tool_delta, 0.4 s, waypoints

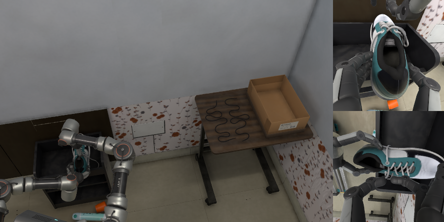R -533 1661 1074, 1 100 -2, -35 2 94, 8, tips 0 -14 129, 23 103 129, 0 12 130, -23 100 132. L -541 1742 1017, 1 43 90, 100 0 -1, 74, tips 0 49 145, 23 -41 146, 0 -43 147, -23 -47 147. Base. Camera 2212, -1 77 64, 100 2 0

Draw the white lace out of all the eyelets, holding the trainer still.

R508500518500501500501t500500501i500501499m500500500r500504496 L500500501500500500485t500474497i500512498m500515499r500512500 B500500500
